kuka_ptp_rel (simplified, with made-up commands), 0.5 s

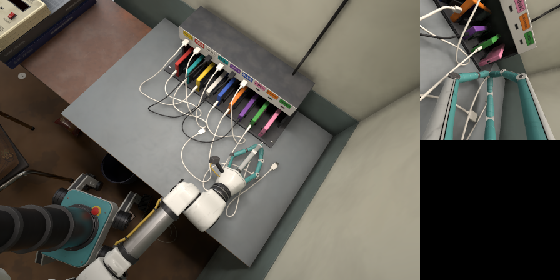R joints -19 9 28 106 22 -20 51, 476 -597 53, 88 -36 -31, -15 -84 53, 2, tips 0 -9 198, 4 2 197, -7 4 199. Torso joints 465. Base. Camera 180 -464 841, 32 3 -95, 33 -94 8

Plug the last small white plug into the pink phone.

PTP_REL {A1 1.64, A2 -0.68, A3 -0.64, A4 -1.04, A5 -0.74, A6 0.27, A7 -0.66}
GRIP(0.0)
